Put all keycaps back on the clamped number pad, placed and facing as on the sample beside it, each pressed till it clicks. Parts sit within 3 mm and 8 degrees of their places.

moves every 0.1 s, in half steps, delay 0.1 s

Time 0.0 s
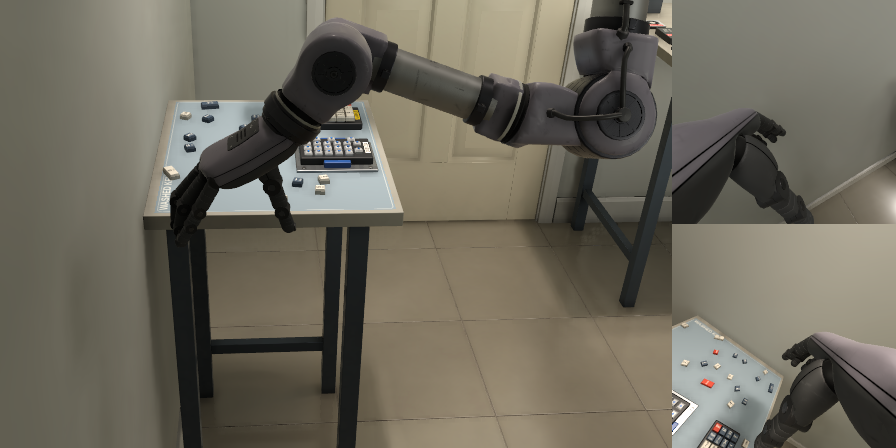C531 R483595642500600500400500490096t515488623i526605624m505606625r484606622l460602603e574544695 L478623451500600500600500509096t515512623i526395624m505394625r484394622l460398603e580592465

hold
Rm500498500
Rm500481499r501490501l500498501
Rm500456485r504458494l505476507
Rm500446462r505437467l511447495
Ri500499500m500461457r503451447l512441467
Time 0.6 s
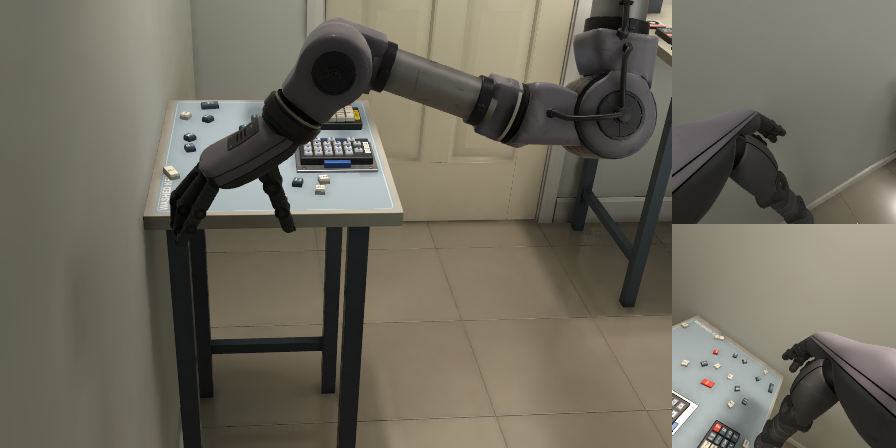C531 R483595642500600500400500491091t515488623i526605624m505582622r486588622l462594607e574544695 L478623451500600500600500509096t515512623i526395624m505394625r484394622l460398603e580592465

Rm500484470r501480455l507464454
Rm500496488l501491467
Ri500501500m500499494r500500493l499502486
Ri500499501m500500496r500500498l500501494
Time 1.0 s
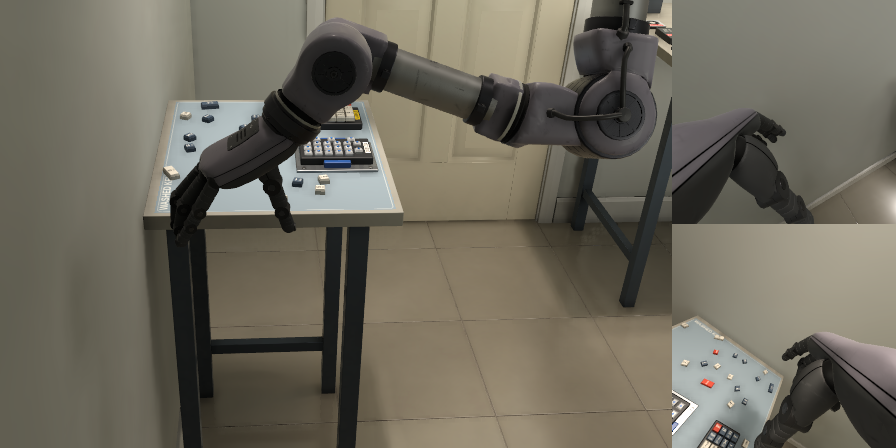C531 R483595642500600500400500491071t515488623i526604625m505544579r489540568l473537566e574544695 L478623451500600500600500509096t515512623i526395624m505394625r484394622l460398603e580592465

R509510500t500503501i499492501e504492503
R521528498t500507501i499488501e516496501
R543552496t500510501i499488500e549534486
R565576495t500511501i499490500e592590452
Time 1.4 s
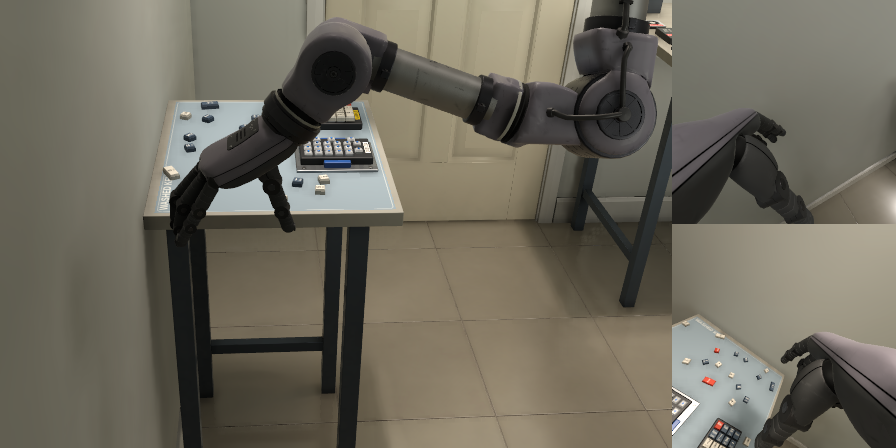C531 R485598642500600500400500491064t515491624i525596626m505544575r489540566l473537560e575543695 L477623452500600500600500509096t515512623i526395624m505394625r484394622l460398603e580592465

R578588493t500510500i499490500e619610425
R580592493t500510500i499490500e620596411
R576592494t500511500i499490500
R571586494t500511500i499490500
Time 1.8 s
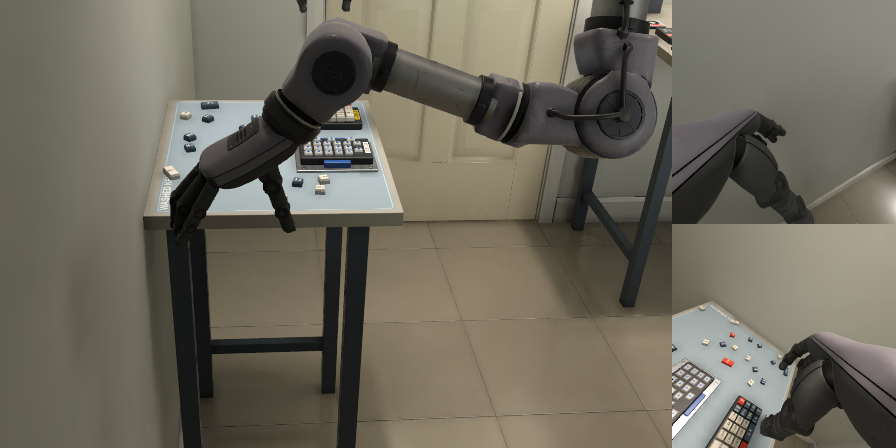C531 R501616641500600500400500491043t515505625i524583626m505544575r489540566l473537560e598563681 L478623451500600500600500509096t515512623i526395624m505394625r484394622l460398603e580592465

R561572496t500510500
R541548497t500509500i500495500
R521526501t500508500i500496500
R507510501t500502499i499493499m500500499r500500499
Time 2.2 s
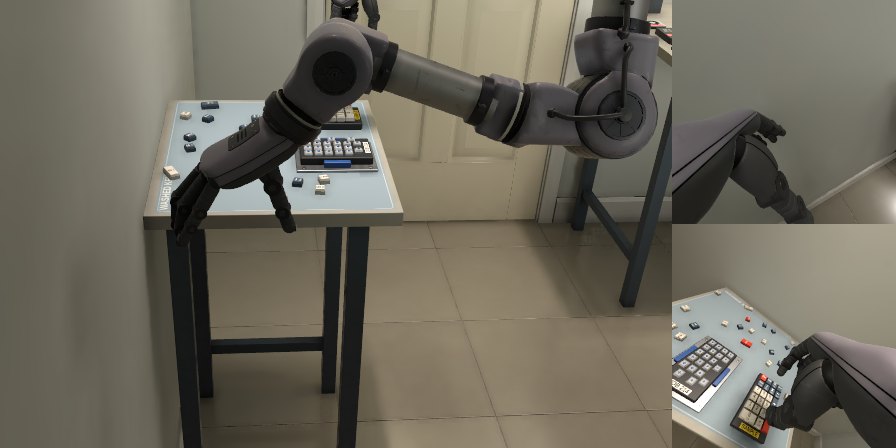C531 R513631640500600500400500490026t515517625i523573626m505544575r489540566l473537560e615571665 L478623451500600500600500509096t515512623i526395624m505394625r484394622l460398603e580592465

Rt501517496i498479494m500500497r500500497l500500498
Rt500501500i500501500m500499500r500501500l500500499
Rt500506499i500498499m500499500r500500501
Rt499494502i501511503m500500501l500500501
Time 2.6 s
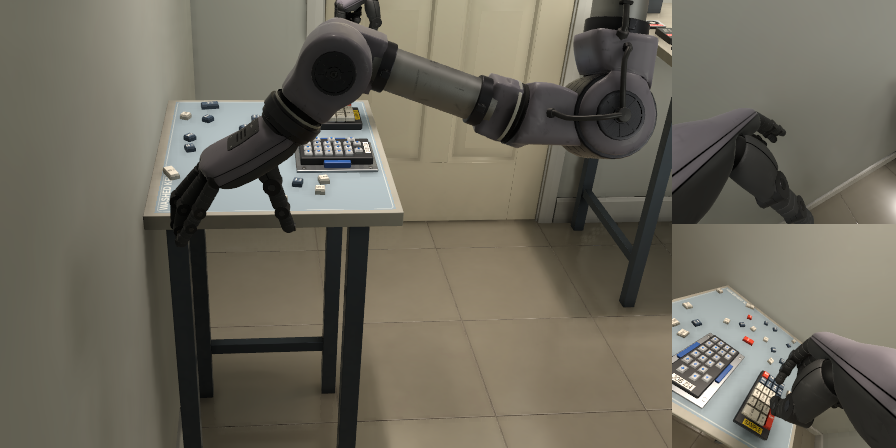C531 R514632640500600500400500491007t516529623i522559623m505543573r489540565l473537558e616571664 L478623451500600500600500509096t515512623i526395624m505394625r484394622l460398603e580592465

B500501502
Rt500496501 B502504512
B506510528
B510516545
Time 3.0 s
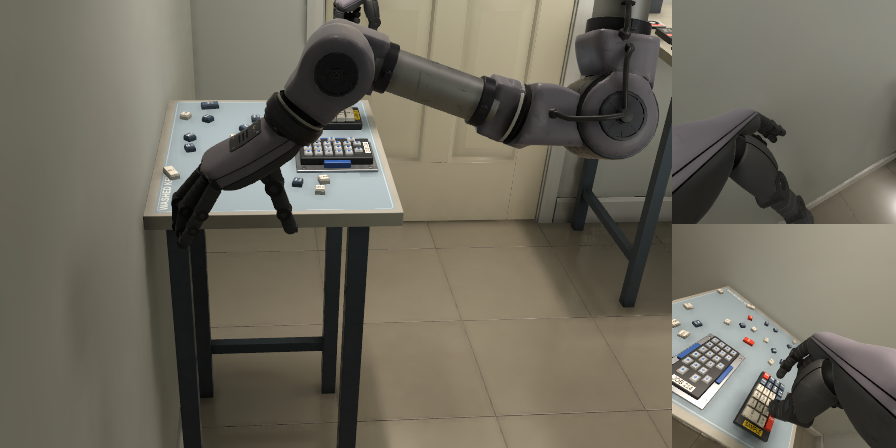C531 R513632639500600500401500489018t515524625i522569626m505543574r489540566l473537559e614571664 L479623450500600500599500511096t515512623i526395624m505394625r484394622l460398603e581592465

B512520556
B512521561
B511520557
B509517547
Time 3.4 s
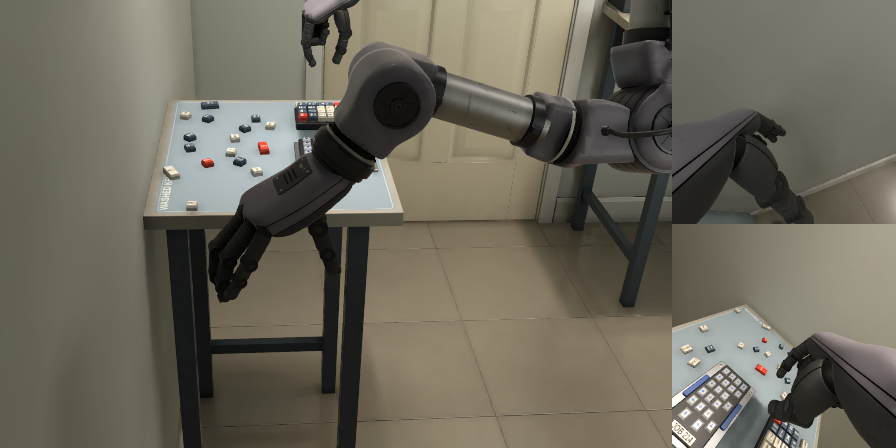C531 R498632617500600500403500474018t515523625i522570626m505543574r489540566l473537559e594571658 L493623425500600500597500526096t515512623i526395624m505394625r484394622l460398603e592592456

B506511529
B502504512
hold
hold
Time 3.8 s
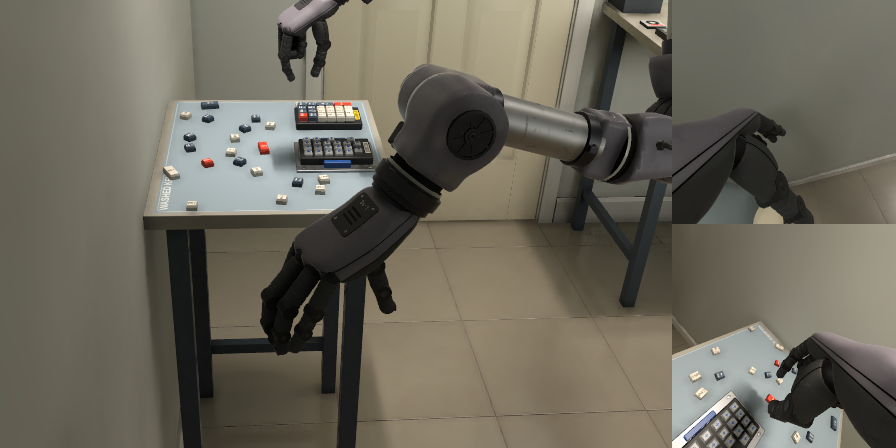C531 R490632602500600500407500464018t515523625i522570626m505543574r489540566l473537559e582571653 L505623410500600500594500535096t515512623i526395624m505394625r484394622l460398603e600592451

hold
hold
hold
R497500504
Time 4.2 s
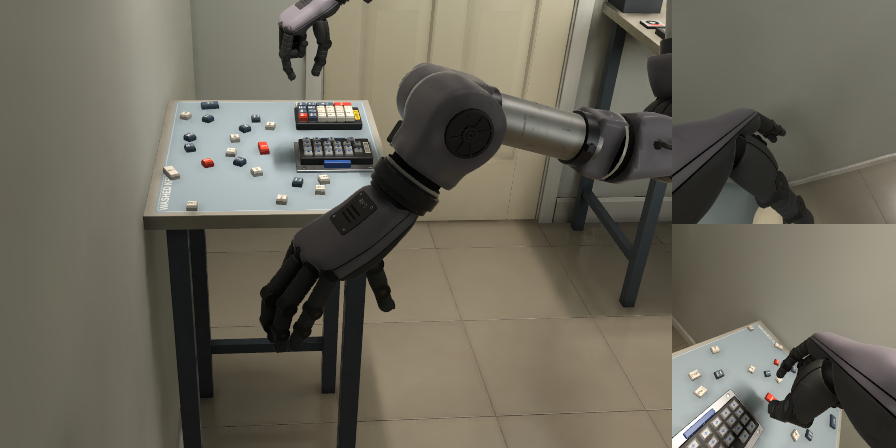C531 R491632603500600500406500465018t515523625i522570626m505543574r489540566l473537559e582571653 L505623411500600500594500535096t515512623i526395624m505394625r484394622l460398603e600592452

R486506512500502500500
R470514525500504500500
R450522542500508500500
R432530556500510500500
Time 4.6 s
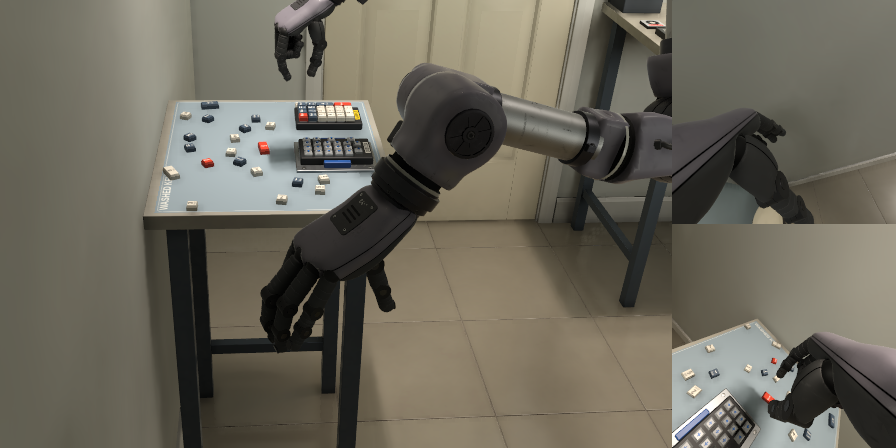C531 R488634605500600500406500466018t515523625i522570626m505543574r489540566l473537559e578569656 L505623411500600500594500535096t515512623i526395624m505394625r484394622l460398603e600592452

R424534562500510500500
R424532562501512502500
R422534563501512502500
R426534561501510502500
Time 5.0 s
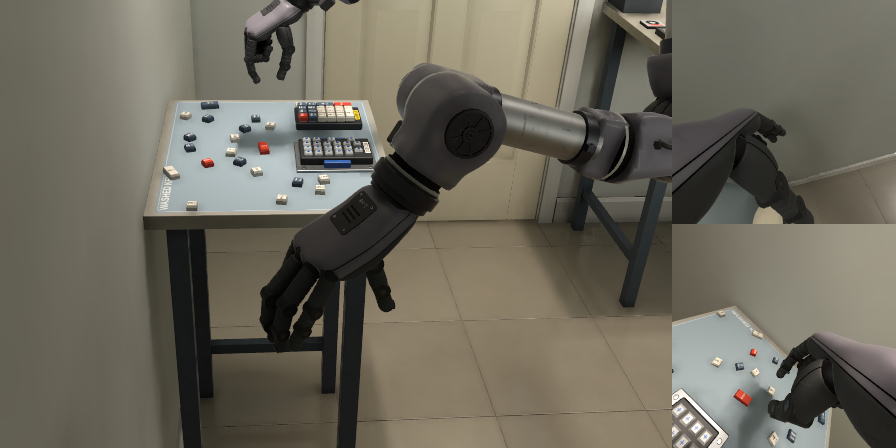C531 R472641618500600500404500474018t515523625i522570626m505543574r489540566l473537559e565568660 L505623411500600500594500535096t515512623i526395624m505394625r484394622l460398603e600592452

R428532560501510502500
R434530555500510500500
R448524543500508500500
R466514526501506502500
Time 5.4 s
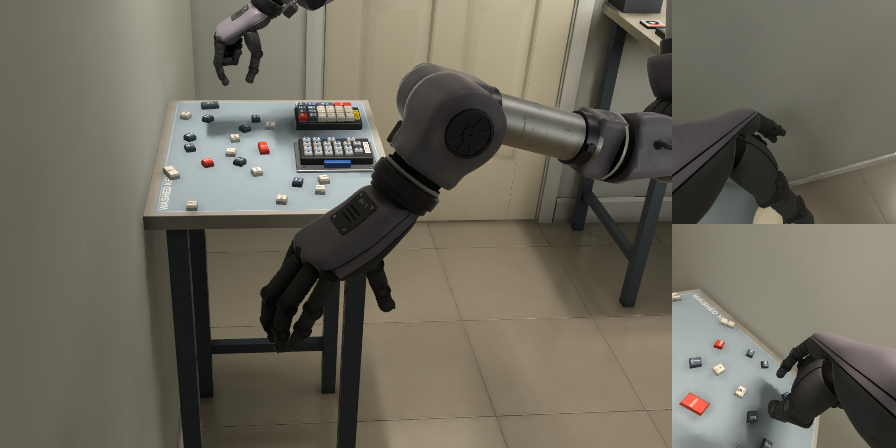C531 R456648631500600499402500481018t515523625i522570626m505543574r489540566l473537559e554573657 L505623411500600500594500535096t515512623i526395624m505394625r484394622l460398603e600592452

R486506512
hold
hold
hold
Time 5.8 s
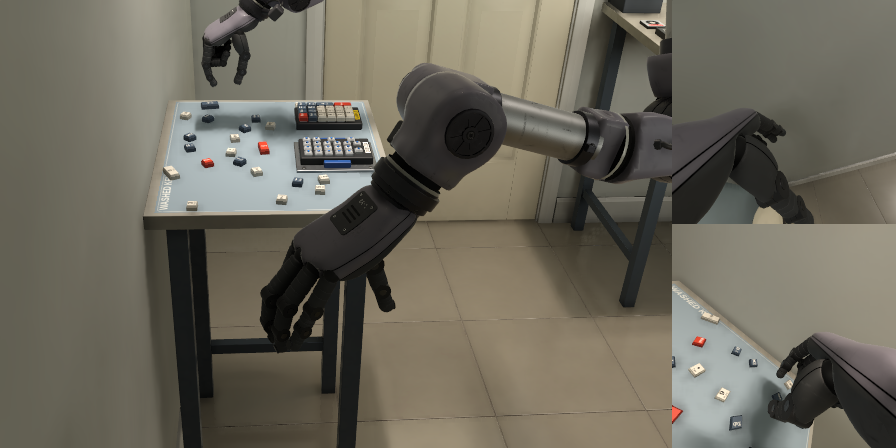C531 R452650635500600500401500483018t515523625i522570626m505543574r489540566l473537559e551575655 L505623411500600500594500535096t515512623i526395624m505394625r484394622l460398603e600592452

hold
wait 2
R496508505500514500500
R489516510500530500500
R482528514500550500500
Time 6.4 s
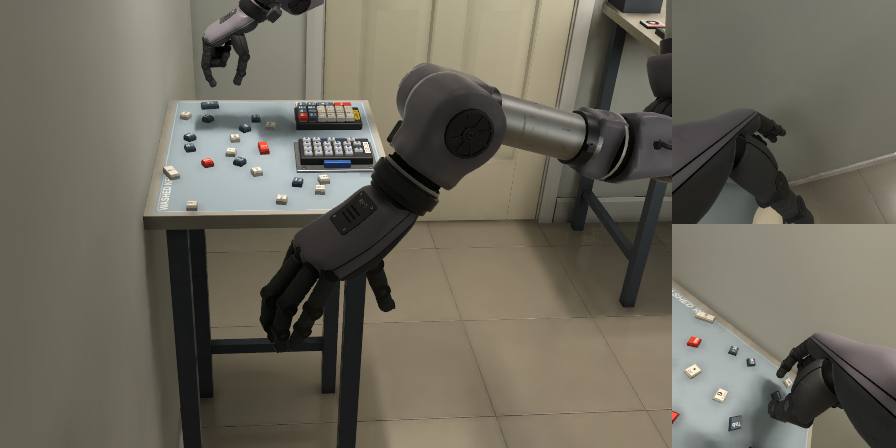C531 R451651635500600500400500491018t515523625i522570626m505543574r489540566l473537559e552576654 L505623411500600500594500535096t515512623i526395624m505394625r484394622l460398603e600592452

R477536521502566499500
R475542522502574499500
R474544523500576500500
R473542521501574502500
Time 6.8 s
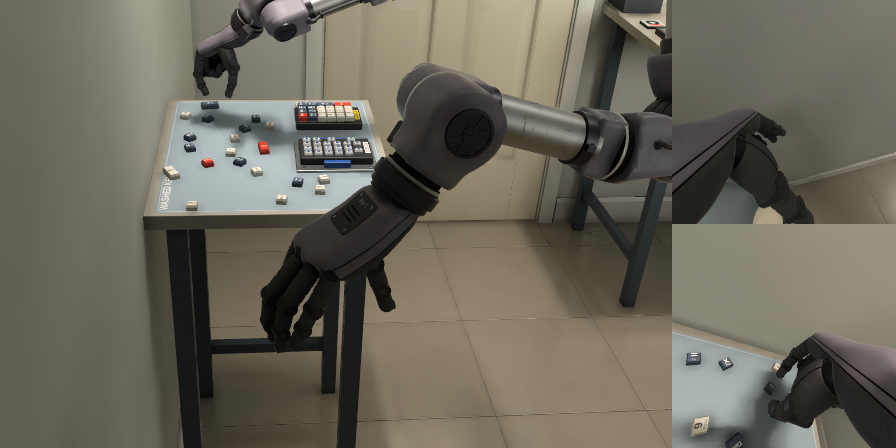C531 R446659640501600499408501539018t515523625i522570626m505543574r489540566l473537559e548586640 L505623411500600500594500535096t515512623i526395624m505394625r484394622l460398603e600592452

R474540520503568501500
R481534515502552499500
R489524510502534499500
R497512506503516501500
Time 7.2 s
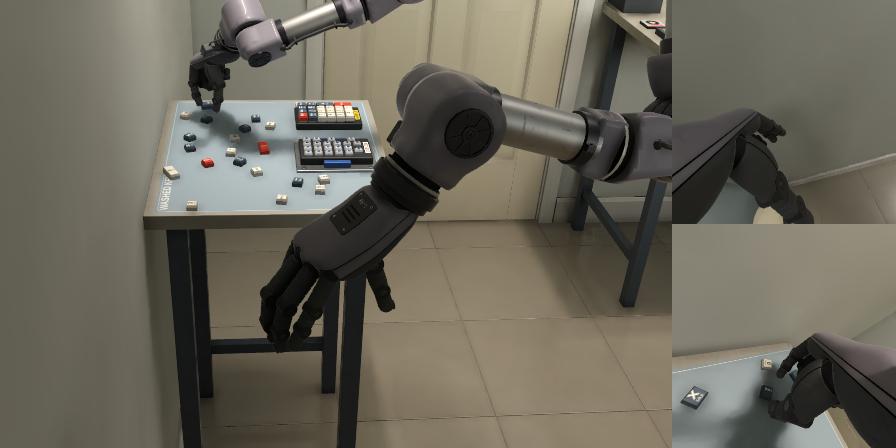C531 R442667643500600499433501574018t515523625i522570626m505543574r489540566l473537559e537592626 L505623411500600500594500535096t515512623i526395624m505394625r484394622l460398603e600592452

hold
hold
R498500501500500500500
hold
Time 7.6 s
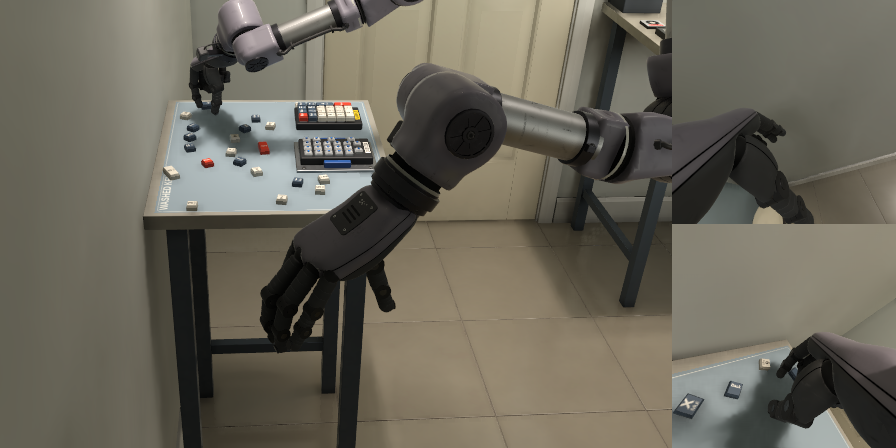C531 R441668644500600500436500577018t515523625i522570626m505543574r489540566l473537559e535593623 L505623411500600500594500535096t515512623i526395624m505394625r484394622l460398603e600592452

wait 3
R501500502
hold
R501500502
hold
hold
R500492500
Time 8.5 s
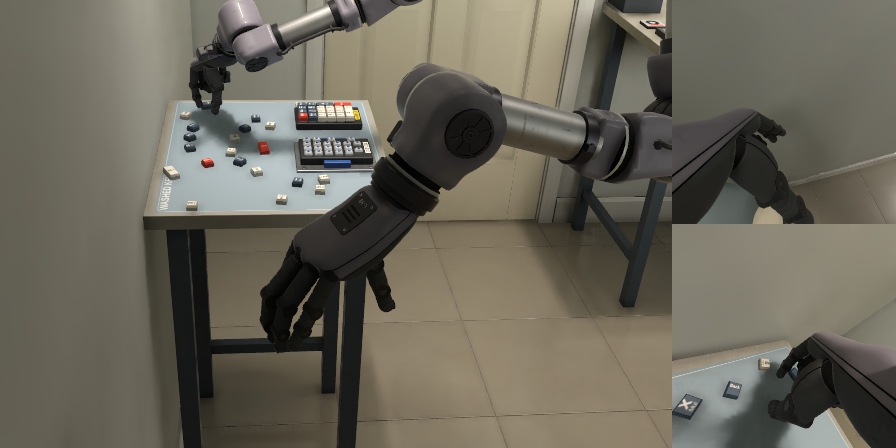C531 R441668644500600500436500577018t515523625i522570626m505543574r489540566l473537559e535593623 L505623411500600500594500535096t515512623i526395624m505394625r484394622l460398603e600592452

R500484500
R500482500
R500486500
R500492500
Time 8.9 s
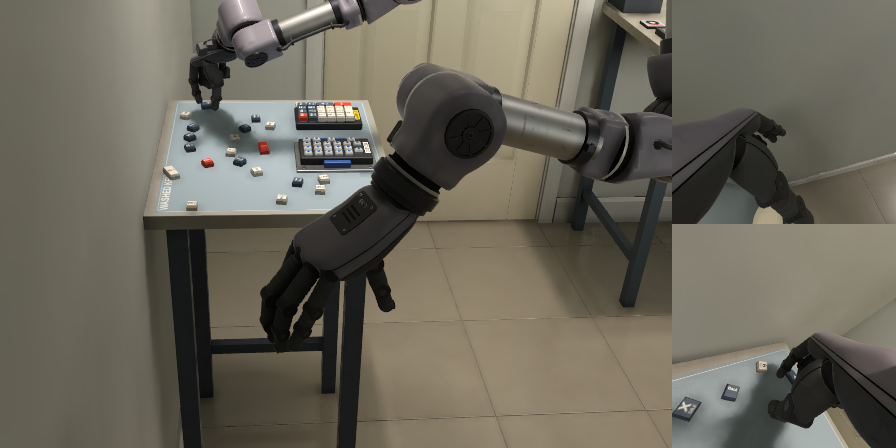C531 R441665644500600500436500577018t515523625i522570626m505543574r489540566l473537559e536592625 L505623411500600500594500535096t515512623i526395624m505394625r484394622l460398603e600592452

hold
hold
hold
hold
R494500488500502500500
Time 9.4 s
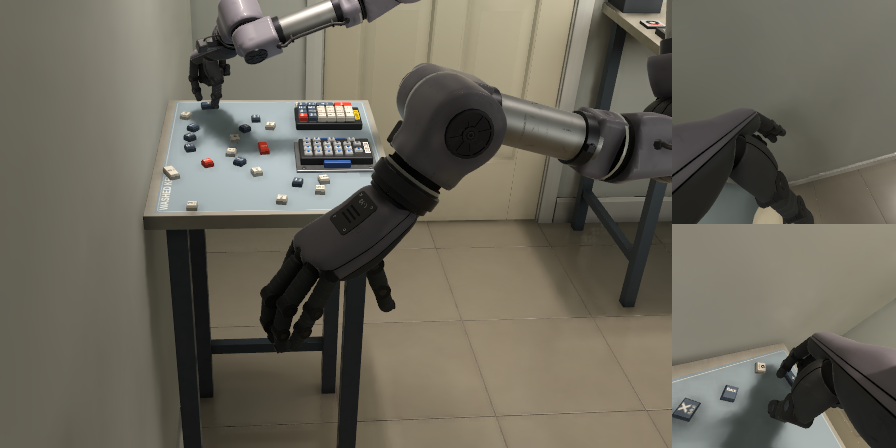C531 R441664644500600500436500577018t515523625i522570626m505543574r489540566l473537559e536592625 L505623411500600500594500535096t515512623i526395624m505394625r484394622l460398603e600592452

R488502472500504500500
R479506455500506500500
R475510448500506500500
R479514455500504500500
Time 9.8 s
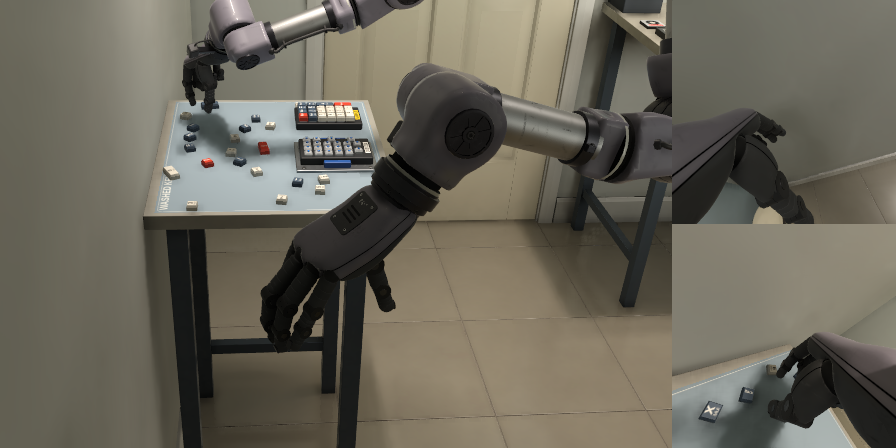C531 R438665637500600500439500579018t515523625i522570626m505543574r489540566l473537559e533593620 L505623411500600500594500535096t515512623i526395624m505394625r484394622l460398603e600592452

R489518470500504500500
R495512487
hold
R500500500
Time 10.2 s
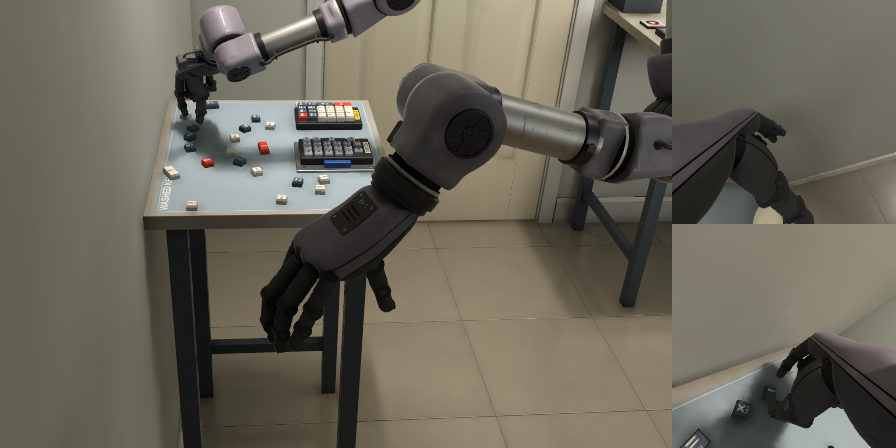C531 R436668632500600500441500580018t515523625i522570626m505543574r489540566l473537559e529594612 L505623411500600500594500535096t515512623i526395624m505394625r484394622l460398603e600592452

hold
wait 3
R500502500
R498508501500498500500
R498510501
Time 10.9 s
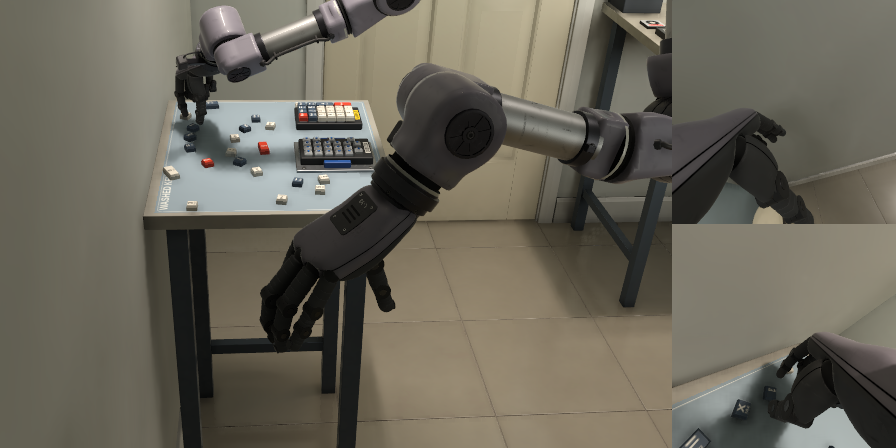C531 R436668632500600500440500580018t515523625i522570626m505543574r489540566l473537559e529594612 L505623411500600500594500535096t515512623i526395624m505394625r484394622l460398603e600592452

R500510500
R500512500
R499512498
R500510500
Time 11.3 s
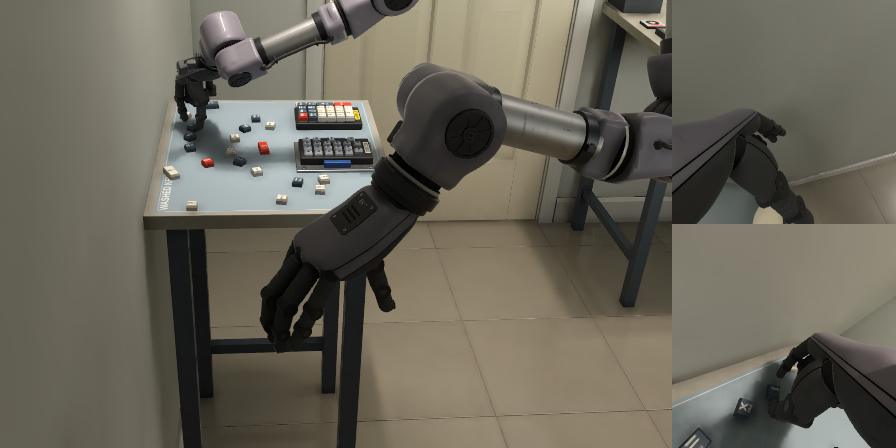C531 R436671632500600500440500580018t515523625i522570626m505543574r489540566l473537559e528594611 L505623411500600500594500535096t515512623i526395624m505394625r484394622l460398603e600592452

R500510500
R500508500
R500506500
R500506500
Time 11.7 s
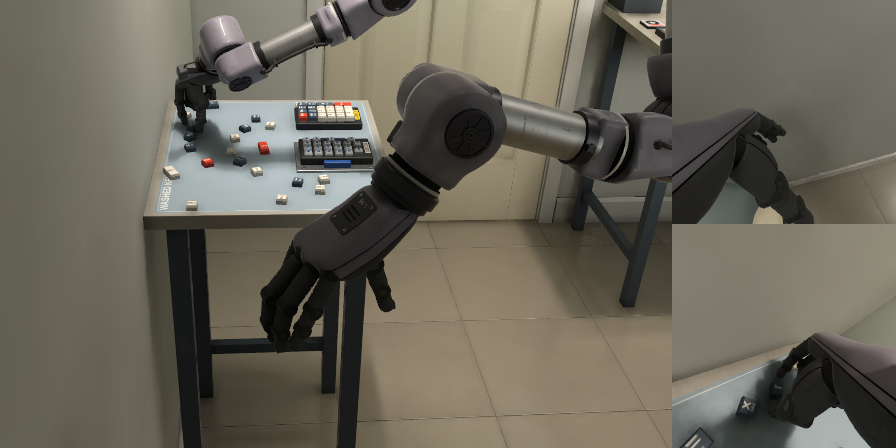C531 R435672632500600500440500580018t515523625i522570626m505543574r489540566l473537559e527594610 L505623411500600500594500535096t515512623i526395624m505394625r484394622l460398603e600592452

R502506499
R500504500
R500500500
hold
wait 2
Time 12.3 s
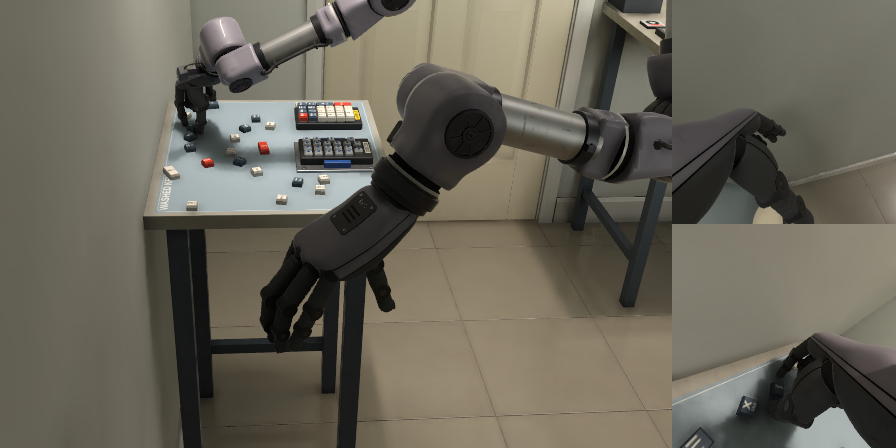C531 R435673632500600500440500580019t515523625i522570626m505543574r489540566l473537559e527594610 L505623411500600500594500535096t515512623i526395624m505394625r484394622l460398603e600592452

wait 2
R502498499t500504500i500496500
R504498498t500506500i500494500
Ri500494500
Rt500505500i500494500
Rt500504500i500494500
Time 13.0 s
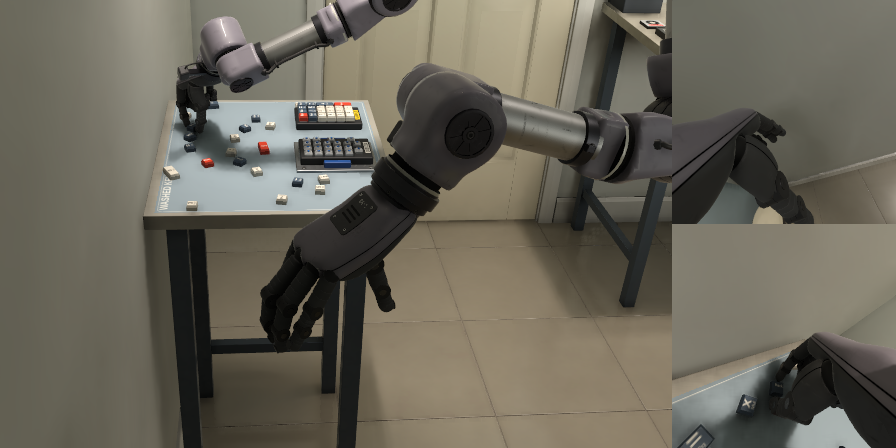C531 R436673632500600500440500580011t515528625i522564626m505543574r489540566l473537559e527594610 L505623411500600500594500535096t515512623i526395624m505394625r484394622l460398603e600592452

Rt500504500i500493500
Rt500505500
Rt500504499i499495498
R500500500t501509497i499492496m500500498r500500498l500500498
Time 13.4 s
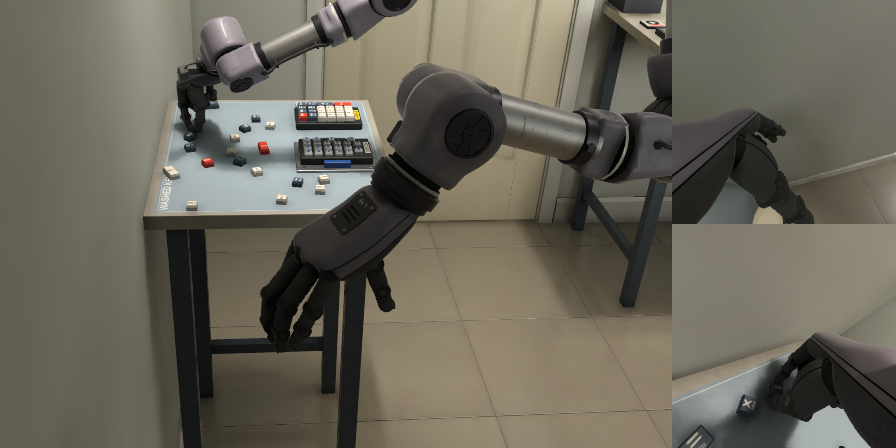C531 R436673632500600500440500580005t515531625i521559627m505543574r489540566l473537559e527594610 L505623411500600500594500535096t515512623i526395624m505394625r484394622l460398603e600592452

Rt502512496i499488495m500500497r500500497
Ri499489496m500500497r500500497l500500497
Rt502512497i499488496m500500497r500500497
R500494500m500500497r500500497l500500498
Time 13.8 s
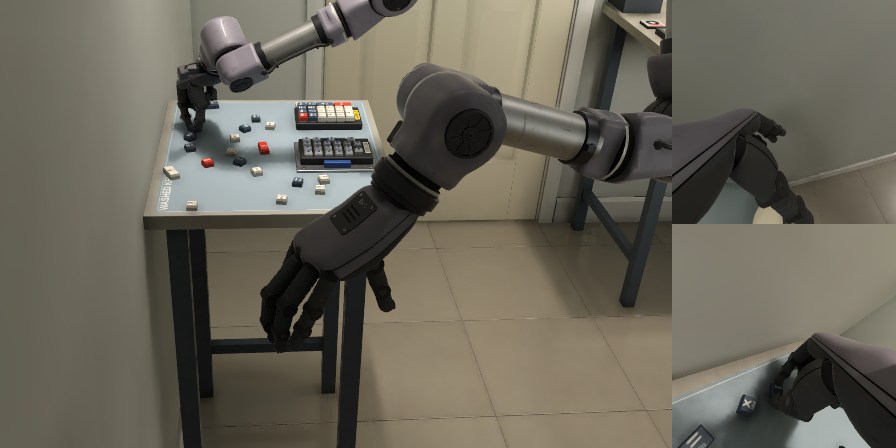C531 R436673632500600500440500580003t514532624i521558625m505543571r489540563l473537557e527594610 L505623411500600500594500535096t515512623i526395624m505394625r484394622l460398603e600592452

R504484498m500500497r500500497l500500498
R521472493499494498500
R545460486499486498500m500500497r500501497l500501498
R575454475500474500500
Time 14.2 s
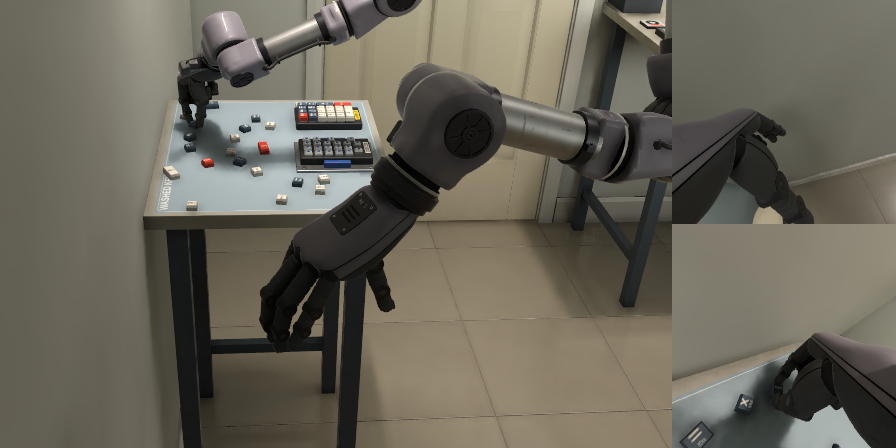C531 R437669631500600500438500579003t514533624i521558626m505544568r489540560l473537555e531595613 L505623411500600500594500535096t515512623i526395624m505394625r484394622l460398603e600592452

R600454466500466500500m500500497r500501498l500501498
R613472462500462500500
R617488460500460500500m500501498r500501499l500501498
R616500458497462499500
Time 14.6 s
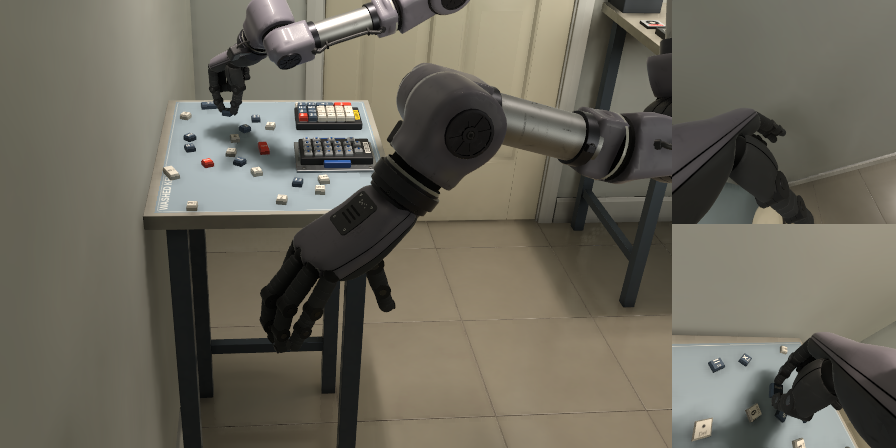C531 R457660624500600501422500563003t514533624i521558626m505544564r488541557l473539552e556596623 L505623411500600500594500535096t515512623i526395624m505394625r484394622l460398603e600592452

R614502459497462499500
R610502461500462500500
R603502464500464500500
R576506472497474499500
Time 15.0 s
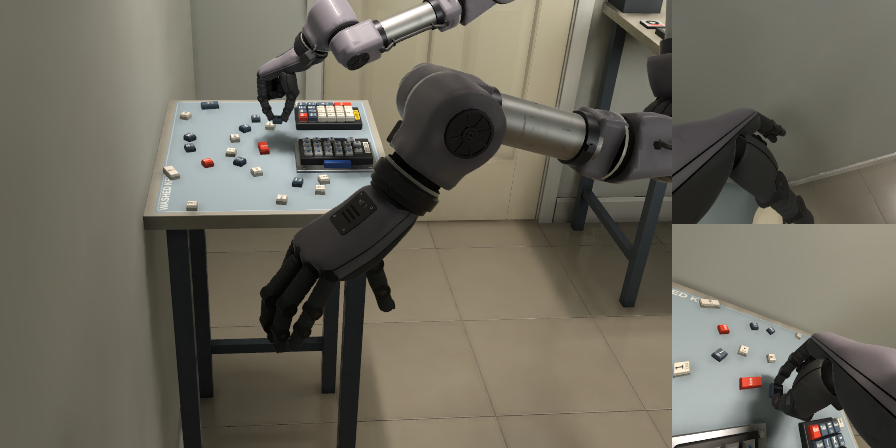C531 R482660616500600501408500539003t514533624i521558626m505545563r488542557l472539551e581590626 L505623411500600500594500535096t515512623i526395624m505394625r484394622l460398603e600592452

R547512482497482499500
R522516491
R508518498
Rt504512496r500501499l500501500
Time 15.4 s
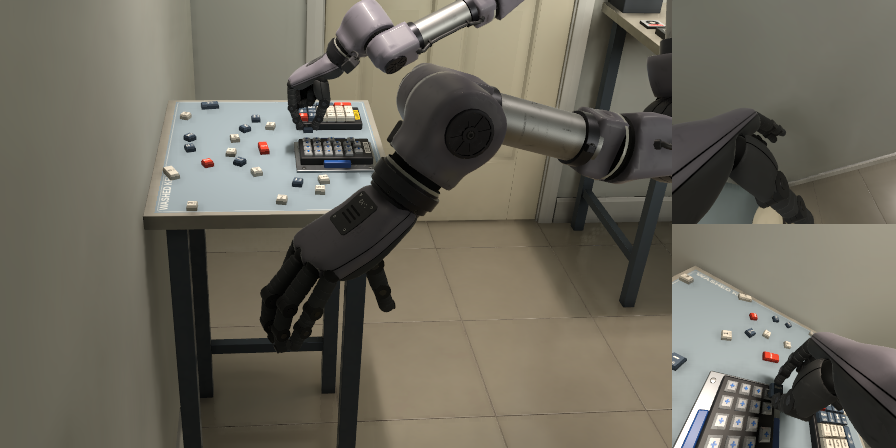C531 R493662611500600500403500525003t514533624i521558626m505545563r488542557l472539551e591586625 L505623411500600500594500535096t515512623i526395624m505394625r484394622l460398603e600592452

hold
hold
hold
hold
